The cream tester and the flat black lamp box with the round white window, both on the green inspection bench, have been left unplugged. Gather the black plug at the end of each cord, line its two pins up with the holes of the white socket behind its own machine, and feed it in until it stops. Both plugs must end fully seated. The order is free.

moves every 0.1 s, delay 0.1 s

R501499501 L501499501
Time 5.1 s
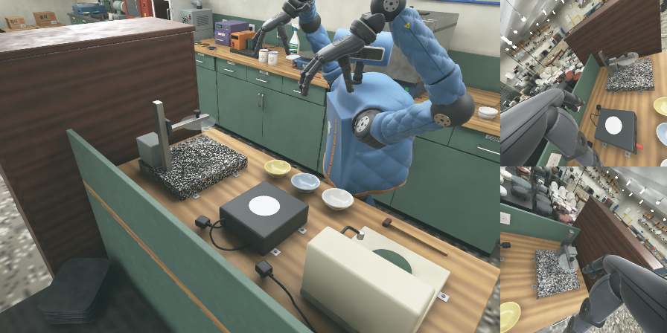C532 R521568556500600500400500501096t517487622i529606624m506607625r482607621e566552625 L550567452500600500600500500096t517513622i529394623m506393625r482393621e626574438

R501501501 L501501501
R500507502e491511499 L500506501e495509498
R499514502e486521499 L499512502e491517497
R498520501e484526499 L498519502e490524497
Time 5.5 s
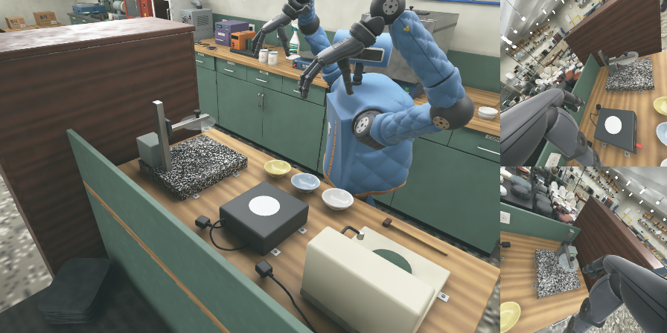C532 R521572556500600500400500501096t517487622i529606624m506607625r482607621e563557625 L550570452500600500600500500096t517513622i529394623m506393625r482393621e624578437

R499524501e485527501 L499523501e492528495
R502525501500500500500e486526501 L502524501500500499500e492529495
R502523502500500499500e487525501 L502522501e492527496
R501518502e489523499 L501519502e492524498
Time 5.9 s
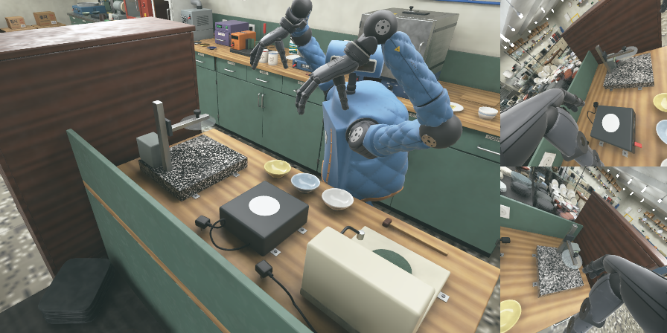C532 R520583556501600500400501501096t517487622i529606623m506607625r482607621e557568626 L549581452501600500600499500096t517513622i529394623m506393625r482393621e621590435

R501517501e490522499 L501517502e493523499
R502518501e490522499 L501518501e493523499
R502519501e490523499 L502518501e493524498
R502520501e489523499 L502520501e492525498
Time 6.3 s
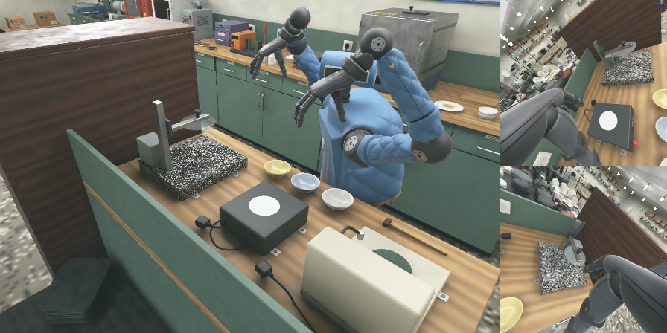C532 R520591556501600500400501501096t517487622i529606624m506607625r482607621e553578626 L549590452501600500600499500096t517513622i529394623m506393625r482393621e618601434

R501519501e489523499 L502518501e493524499
R502518501e489523499 L502518501e492524499
R503518502e490522498 L502518502e492524499
R503517501e490522498 L503517502e493524499
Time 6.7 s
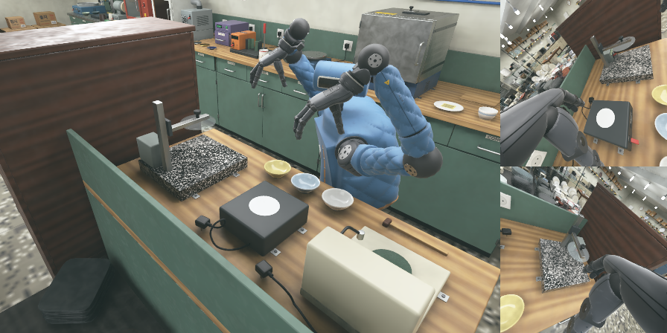C532 R520600556501600500400501501096t517487622i529606623m506607625r482607621e549587626 L549599452501600500600499500096t517513622i529394623m506393625r482393621e615612433

R504513501500500501500e491521496 L504513501500500501500e494520501
R505507501e494516496 L504507501e495514502
Re496508497 L505501501
R503498501
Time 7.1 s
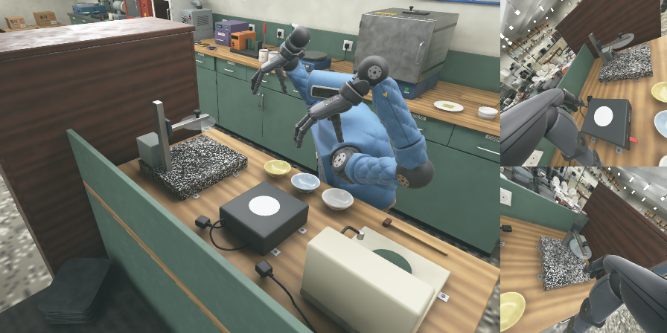C532 R521604556500600500400500501096t517487622i529606623m506607625r482607621e546593624 L550603452500600500600500500096t517513622i529394623m506393625r482393621e614618434

hold
hold
L499500501
R500500502
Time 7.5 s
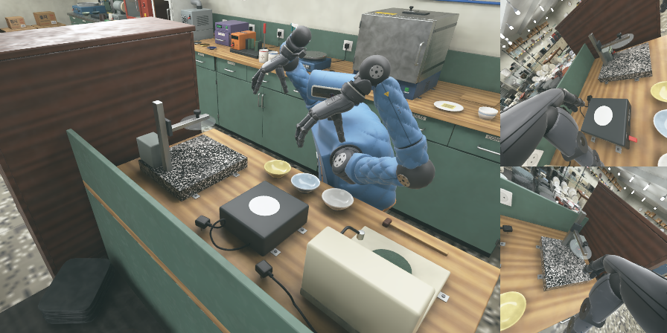C532 R522604555500600500400500501096t517487622i529606623m506607625r482607621e546593624 L551603452500600500600500500096t517513622i529394623m506393625r482393621e614618434

Lm500510501r500504501
Lm500534493r502523500
Li500501500m500554472r505557482
Lm500548458r504559456
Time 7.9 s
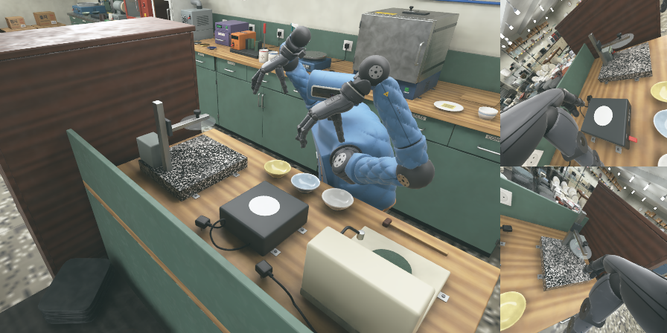C532 R521604556500600500400500501096t517487622i529606623m506607625r482607621e546593624 L551603452500600500600500500090t517513622i529394624m506419621r484411622e614618434

Lm500525464r502537452
Lm500508481
Lm500502493r500502489
Lm500501495r500500494
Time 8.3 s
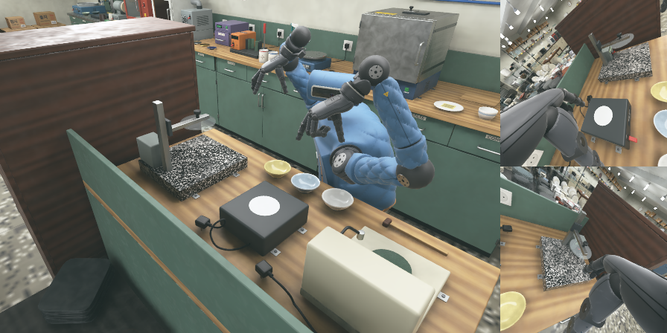C532 R521604556500600500400500501096t517487622i529606623m506607625r482607621e546593624 L551603452500600500600500500071t517513622i529395624m506456579r487461572e614618434

L501499501499499500500t500496501i499509501m500500496r500499495
L499501500497496499500t500491502i499514502e505494505
L496504497494492497500t500490501i499515501e511488511
L491510491490487494500t500488500i499513500e513483516
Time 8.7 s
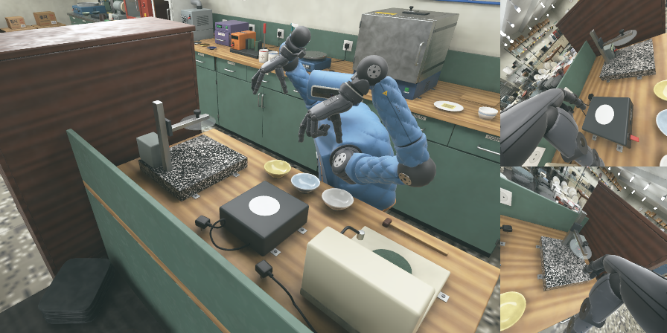C532 R521604556500600500400500501096t517487622i529606623m506607625r482607621e546593624 L550604451503600496600498506056t517505624i528409625m506456575r487460567e617615436

L486517485488483493500t500488500i500504500e507482515
L481523478486481492500t500493500i500504500
L477527473485480492500t500490500i499511499m500500499r500500499
L475529470486481492500t500499500i500500499m500500499r500499500
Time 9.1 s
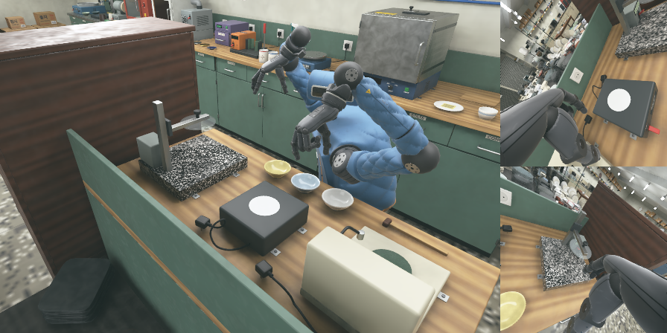C532 R521604556500600500400500501096t517487622i529606623m506607625r482607621e546593624 L542614441518596479593490534039t517493624i527418625m506456575r487460566e617609441

L475530469487482493500t500498500i500498500m500501500r500500501
L475531469488483494500m500500501r500500501
L476531470488484494500
L476532470488485494500i500501500e466494499
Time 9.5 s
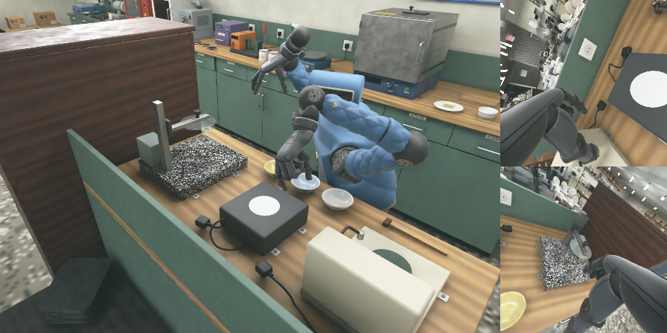C532 R521604556500600500400500501096t517487622i529606623m506607625r482607621e546593624 L531628427535588469580489559038t517491624i527416625m506456575r487460567e608604443

L475533470488485494500
L476534470489484494500
L478533471489485494500
L479532473488485494500
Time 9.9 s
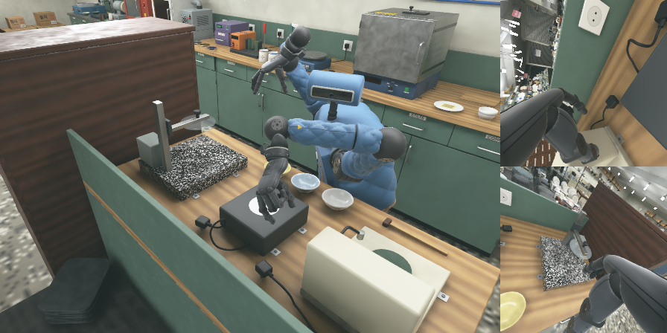C532 R521604556500600500400500501096t517487622i529606623m506607625r482607621e546593624 L521642413552578465563493577038t517491624i527417625m506456575r487460567e591602443

L481532476488485494500
L483531480489485494500
L486529483489485495500
L489525487489486495500
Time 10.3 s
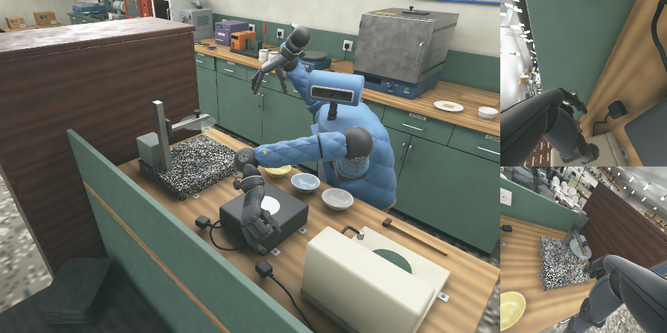C532 R521604556500600500400500501096t517487622i529606623m506607625r482607621e546593624 L513656404567567467543502590038t517491624i527417625m506456575r487460567e569604447

L492520491491489496500
L496513495494492497500
L499506498496495498500
L501502500
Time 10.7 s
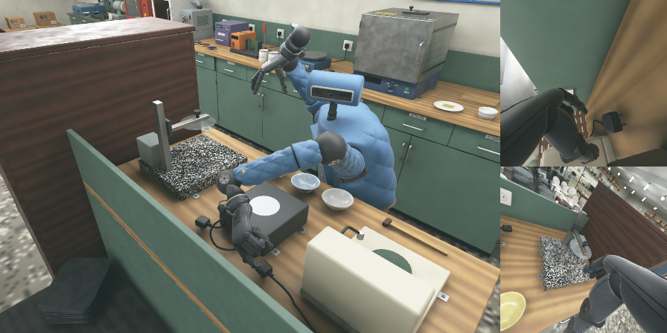C532 R521604556500600500400500501096t517487622i529606623m506607625r482607621e546593624 L511663401574559470531510595038t517491624i527417625m506456575r487460567e557609449

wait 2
L501498501
hold
L501497502
L502496502
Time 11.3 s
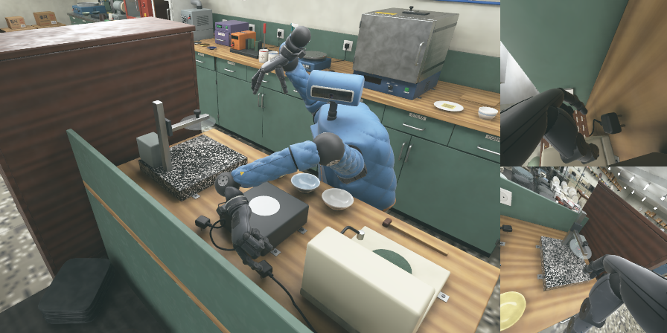C532 R521604556500600500400500501096t517487622i529606623m506607625r482607621e546593624 L511663401574559470531510595038t517491624i527417625m506456575r487460567e557609449

hold
hold
hold
L501509500t500496500i500505500
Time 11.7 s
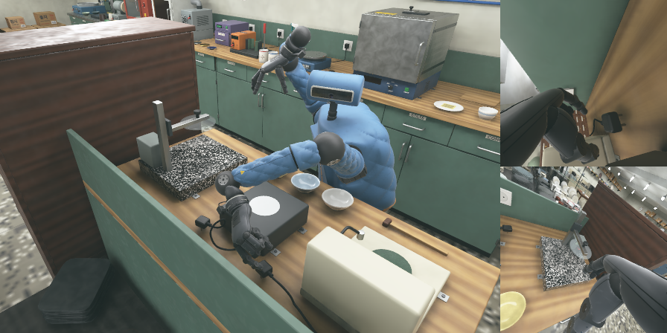C532 R521604556500600500400500501096t517487622i529606623m506607625r482607621e546593624 L511663401574559469531510595038t517491624i527417625m506456575r487460567e557609449

L501520499501501501500
L501524499i500505500
L501521500t500497500i500505500
L501515501t500497500i500505500
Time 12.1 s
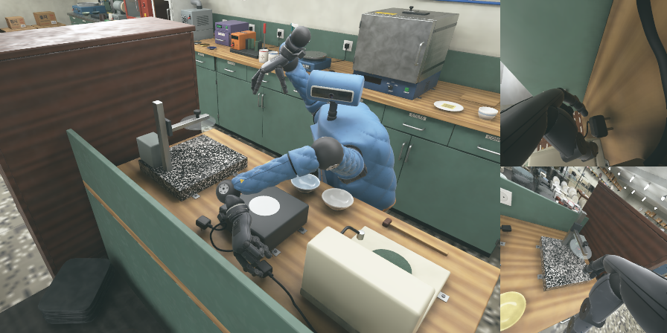C532 R521604556500600500400500501096t517487622i529606623m506607625r482607621e546593624 L511672400574560469532509594031t517487624i526423625m506456575r487460567e556612447

L501508501t500497500i500505500
Lt500496500i500505500
L501499501t500496500i500505500
Li500504499m500500499r500500499
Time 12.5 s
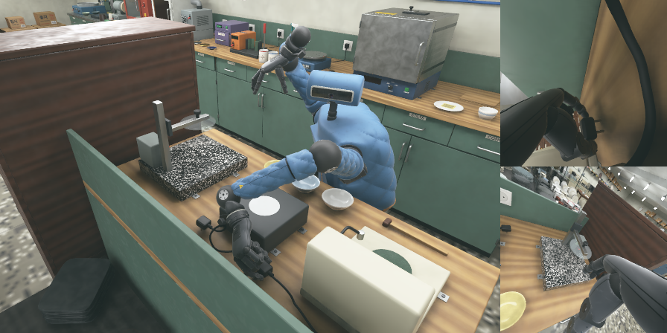C532 R521604556500600500400500501096t517487622i529606623m506607625r482607621e546593624 L511675400574560469532509594025t517484624i526428625m506456575r487460567e555613447

Lt501486498i499513497m500500497r500500497
Lt502477495i499521493
L502497501t502476494i498522492m500500497r500500497
L503494500t503475494i498525492m500500497r500500497
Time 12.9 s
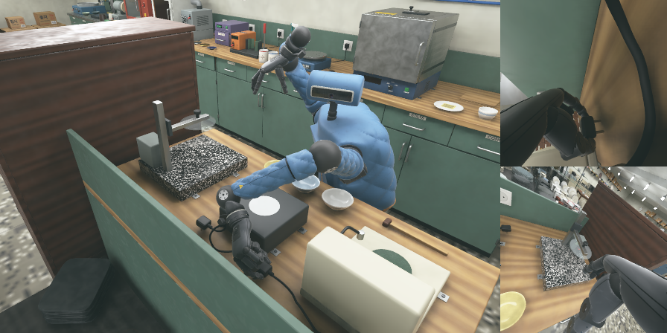C532 R521604556500600500400500501096t517487622i529606623m506607625r482607621e546593624 L511675400574560469532509594019t516479623i526431624m506456572r487460564e555613447

L505489498m500500497r500500497
L509482494i498525491m500500497r500500497
L511477493m500500497r500500497
L508483495
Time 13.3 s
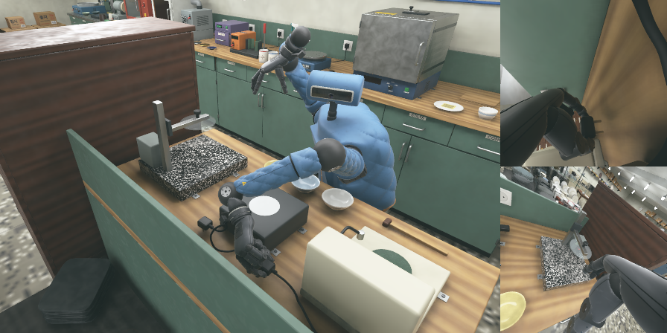C532 R521604556500600500400500501096t517487622i529606623m506607625r482607621e546593624 L514669398574560469532509594019t515479623i525431625m506456568r487460560e559611446

Lm500500497r500499497
hold
Lt505476494m500500497
Lm500499498r500499499
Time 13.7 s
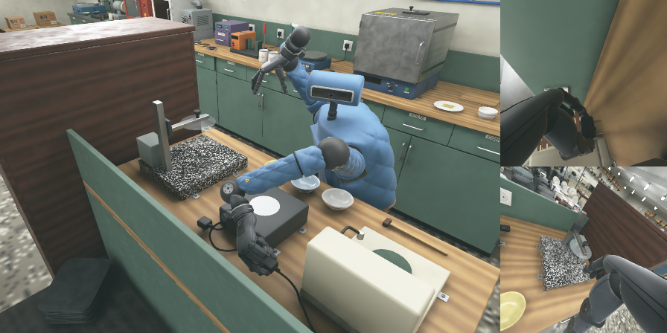C532 R521604556500600500400500501096t517487622i529606623m506607625r482607621e546593624 L514668397574560469532509594019t515479623i525431625m506456565r487459557e560611446

L502496502499498501500
L502493502499496505500
L502489501499493510500
L504484500499488516500
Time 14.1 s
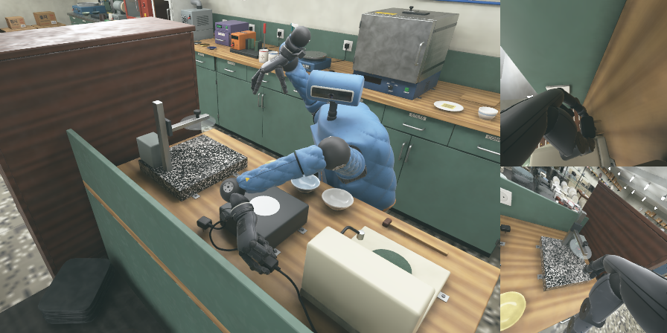C532 R521604556500600500400500501096t517487622i529606623m506607625r482607621e546593624 L514666397571566473525512596020t516479623i525431625m506455564r487458557e561610445

L505482497499485521500
L507481492499483523500e511498496
L508481487499483523500
L508482483498483522500
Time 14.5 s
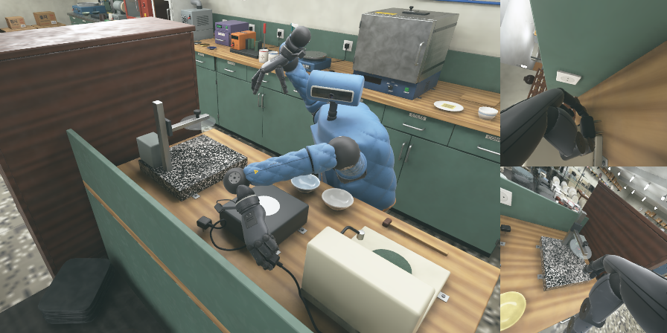C532 R521604556500600500400500501096t517487622i529606623m506607625r482607621e546593624 L516660395553583486500517599020t515479623i525431625m506455564r487458557e566609444

L509484479498483522500
L510485476498483523500
L510486474498483523500t506475494r500499500
L510488473498483523500
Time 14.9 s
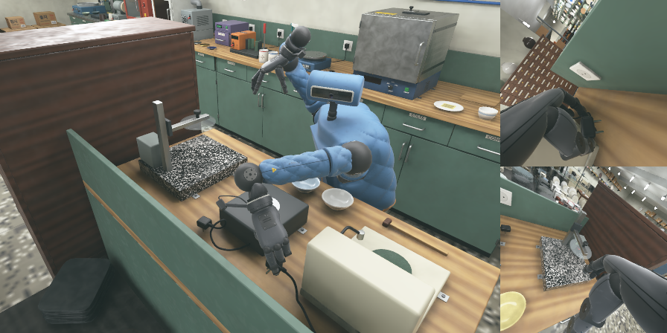C532 R521604556500600500400500501096t517487622i529606623m506607625r482607621e546593624 L518654384520598494466512593020t516479623i525431625m506455564r486458557e575611438

L510490471498483523500
L510491470498483523500
L509493471498483523500
L508495473498484522500
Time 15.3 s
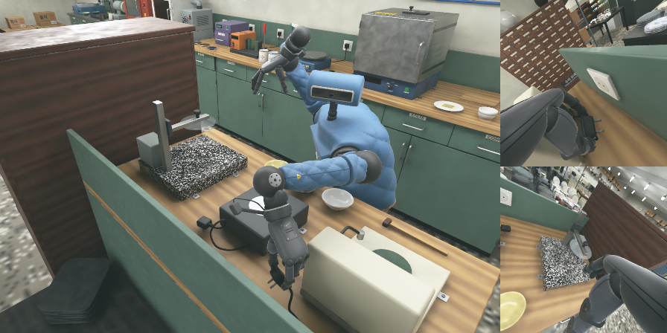C532 R521604556500600500400500501096t517487622i529606623m506607625r482607621e546593624 L520651371486599493441497581020t517479623i525431625m506455564r486457557e580616434

L507496474498484522500
L506498476498483523500
L505500479498483523500
L503502484498484522500
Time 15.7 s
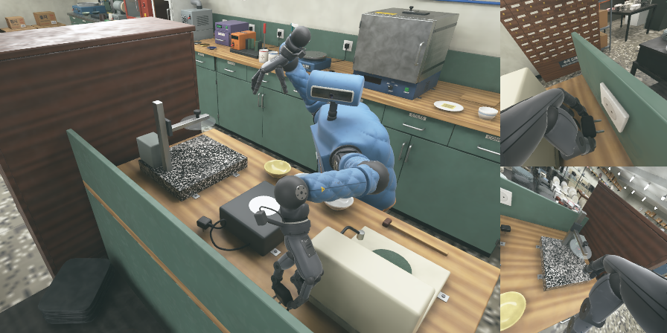C532 R521604556500600500400500501096t517487622i529606623m506607625r482607621e546593624 L521650359456589484427476564020t517479623i525431625m506455564r486457557e585622430

L502503488498486519500e511510494
L501502493499490514500e507507496
L501500498499494508500
L501499500499497503500
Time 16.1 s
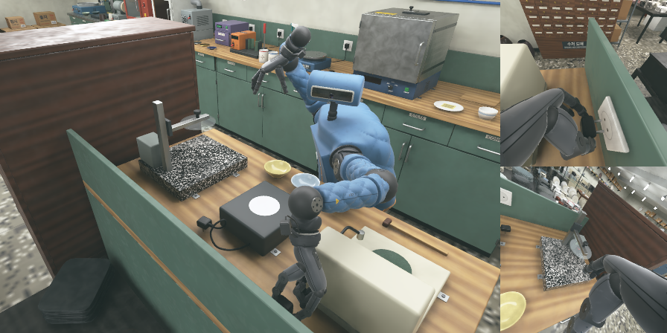C532 R521604556500600500400500501096t517487622i529606623m506607625r482607621e546593625 L521651355441577475425460553020t517479623i525431625m506455564r486457557e590626428

hold
L502498502
hold
hold
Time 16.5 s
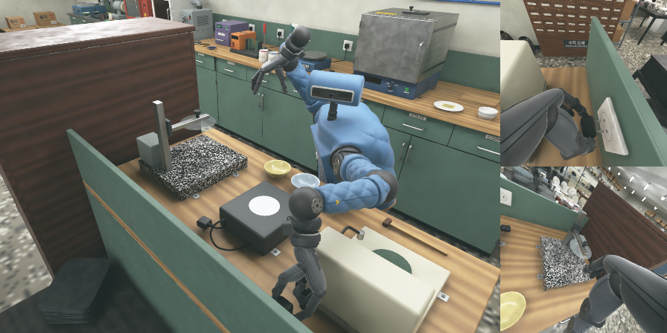C532 R521604556500600500400500501096t517487622i529606623m506607625r482607621e546593625 L521651355441577474425460553020t517479623i525431625m506455564r486457557e590626428

hold
hold
L502498502
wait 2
L502500500498501501500
L500501498497503502500
L499500498
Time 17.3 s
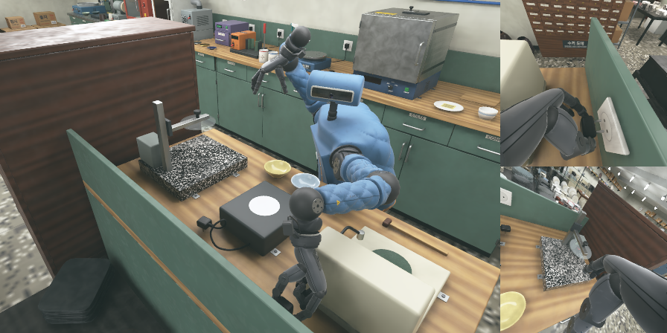C532 R521604556500600500400500501096t517487622i529606623m506607625r482607621e546593624 L521652354440575474426460555020t517479623i525431625m506455564r486457557e591627427

L498499498
L497498497499500500500
L496498496
L495498495
